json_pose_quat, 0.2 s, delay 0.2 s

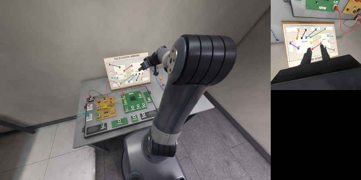R 546 -60 288, 54 33 -77, -43 90 9, 32. Base. Head -15 51. Camera 14 133 722, 61 -16 -78, -26 -97 0
{"arm": {"position": [0.546, -0.060, 0.288], "rotation": [0.316, -0.192, 0.922, 0.114], "gripper": 0.032}, "base": [0.000, 0.000, 0.000], "head": [-0.262, 0.889]}

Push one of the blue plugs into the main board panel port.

{"arm": {"position": [0.613, -0.159, 0.285], "rotation": [0.410, -0.115, 0.902, 0.068]}, "head": [-0.261, 0.888]}
